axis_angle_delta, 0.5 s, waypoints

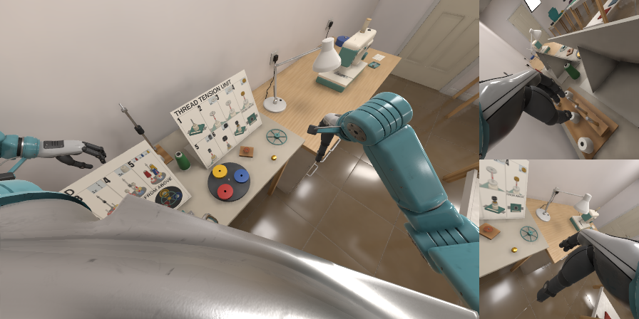R 456 -124 1143, 0 0 -100, 100 0 0, 96, tips 15 -12 123, 21 106 124, 4 106 125. L 219 607 1041, 9 -8 -99, -77 63 -12, 30, tips 15 -25 124, 24 -70 125, 6 -69 125. Base. Head 17 58. Camera 89 20 1532, 51 16 -84, 30 -95 0

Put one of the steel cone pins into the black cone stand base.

right position: 0.0 0.0 0.0
left position: -1.1 0.3 -7.4; rotation: 0.01 -0.02 -1.00 4.3; index: 0.0 0.0 0.0; middle: 0.0 0.0 0.0
base: 0.0 0.0 0.0
